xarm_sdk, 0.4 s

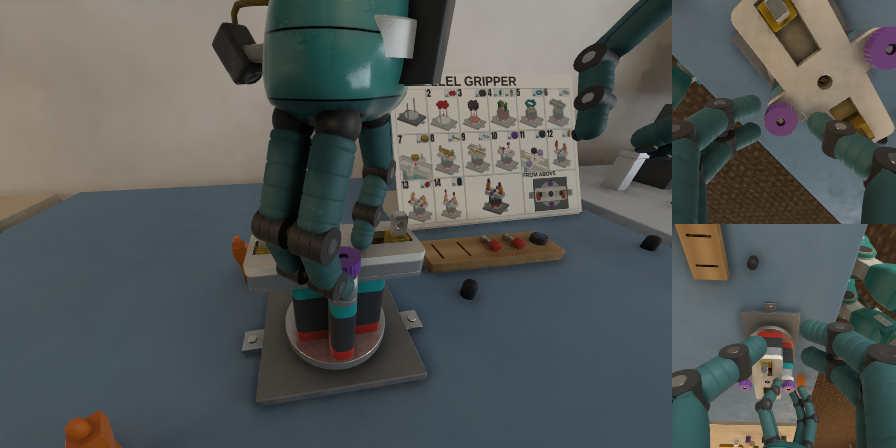R 344 -250 223, 0 31 -95, -100 -8 -2, 24, tips 0 -21 145, 12 20 147, -12 20 147. L 332 -44 147, 0 -1 -100, 76 -65 1, 34, tips 0 26 145, 12 -25 147, -12 -25 146. Base. Head -9 30. Camera 197 -15 249, 85 -14 -51, -16 -99 0
right.set_servo_cartesian([343.8, -250.2, 223.2, -178.5, 18.1, -85.2])
right.set_gripper_position(164)
right.move_thumb(0.0, -21.5, 145.0)
right.move_index(11.5, 19.6, 146.5)
right.move_middle(-11.5, 20.3, 146.6)
left.set_servo_cartesian([331.6, -43.6, 147.3, 179.6, 0.1, 49.4])
left.set_gripper_position(230)
left.move_thumb(0.0, 26.3, 145.1)
left.move_index(11.5, -24.8, 146.5)
left.move_middle(-11.5, -25.0, 146.4)
base.move(0.0, 0.0, 0.0)
head.move(-9.3, 30.5)

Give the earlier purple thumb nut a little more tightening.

right.set_servo_cartesian([343.7, -250.3, 223.3, -178.5, 18.1, -85.2])
right.move_thumb(0.0, -21.6, 145.0)
right.move_index(11.5, 19.7, 146.5)
right.move_middle(-11.5, 19.5, 146.4)
left.set_servo_cartesian([332.6, -42.4, 146.8, 179.6, 0.1, 71.0])
left.set_gripper_position(195)
left.move_thumb(0.0, 23.3, 144.6)
left.move_index(11.5, -22.3, 146.0)
left.move_middle(-11.5, -22.5, 145.9)
base.move(0.0, 0.1, 0.0)
head.move(-9.2, 30.5)
